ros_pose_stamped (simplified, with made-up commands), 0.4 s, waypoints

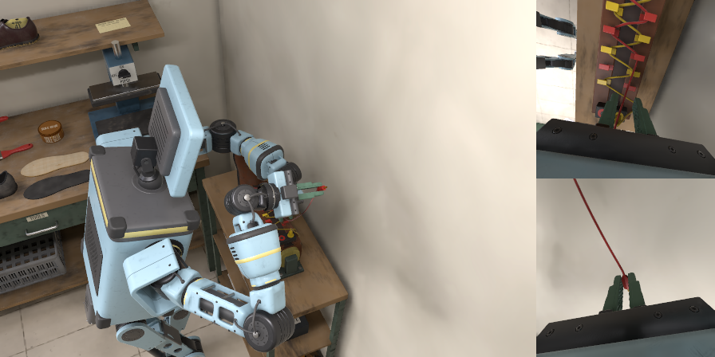R 447 -296 643, 98 -3 -20, 14 80 58, 11. L 493 -20 200, -1 0 -100, 100 -1 -1, 26. Base. Camera -12 -1066 1617, 27 64 -73, 92 -38 0
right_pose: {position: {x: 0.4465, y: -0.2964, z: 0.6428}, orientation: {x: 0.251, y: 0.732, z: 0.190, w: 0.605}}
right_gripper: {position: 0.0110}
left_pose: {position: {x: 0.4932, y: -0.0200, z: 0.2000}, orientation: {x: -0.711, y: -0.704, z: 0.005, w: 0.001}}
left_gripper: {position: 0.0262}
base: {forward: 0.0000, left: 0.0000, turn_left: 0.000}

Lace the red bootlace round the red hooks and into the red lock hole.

right_pose: {position: {x: 0.4463, y: -0.2978, z: 0.6434}, orientation: {x: 0.250, y: 0.729, z: 0.190, w: 0.608}}
right_gripper: {position: 0.0000}
left_pose: {position: {x: 0.4771, y: -0.1158, z: 0.2750}, orientation: {x: -0.711, y: -0.703, z: 0.004, w: 0.001}}
base: {forward: 0.0000, left: -0.0001, turn_left: 0.000}
